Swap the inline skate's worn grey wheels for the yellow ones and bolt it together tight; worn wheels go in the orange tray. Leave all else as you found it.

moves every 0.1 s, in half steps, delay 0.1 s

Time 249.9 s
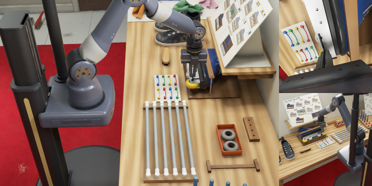C539 R550764600500600498600500500005e488652584

R497510498
R497510498
R497514498
R497516498
hold
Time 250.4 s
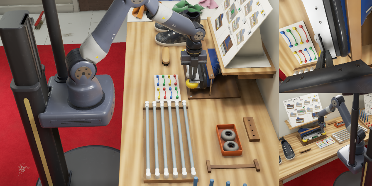C539 R550766600500600497600500500006e489653584

hold
R498510499
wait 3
R497492500503500500500
R495478506506500502500
R484478535505500506500
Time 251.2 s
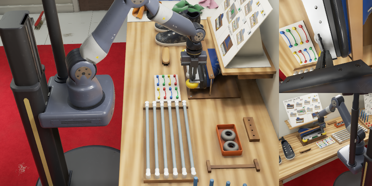C539 R550766600500600498600500500005e489653584

R470490565502500514500
R462500584500500517500
R460504590501500518500
R459506592501500518500
R462512581501500518500
